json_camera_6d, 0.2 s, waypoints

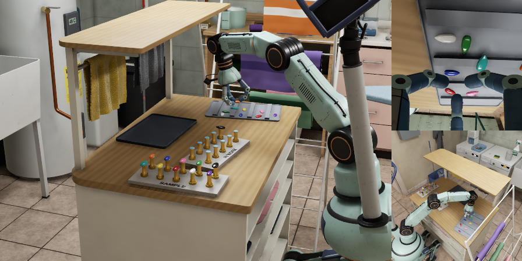R 163 -112 2238, 28 91 31, 60 -42 68, 27, tips 0 -21 133, 18 11 133, -19 11 132. Base. Camera 1600, 0 -93 -36
{"arm": {"position": [0.163, -0.112, 2.238], "rotation": [-0.745, 0.009, 0.667, 0.603, -0.417, 0.680], "gripper": 0.027, "thumb": [0.000, -0.021, 0.133], "index": [0.018, 0.011, 0.133], "middle": [-0.019, 0.011, 0.132]}, "base": [0.000, 0.000, 0.000]}

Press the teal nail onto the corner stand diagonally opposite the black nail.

{"arm": {"position": [0.172, -0.117, 2.269], "rotation": [-0.769, 0.048, 0.638, 0.557, -0.441, 0.704], "gripper": 0.027, "thumb": [0.000, -0.021, 0.133], "index": [0.018, 0.011, 0.132], "middle": [-0.018, 0.011, 0.133]}, "base": [0.000, 0.000, 0.000]}
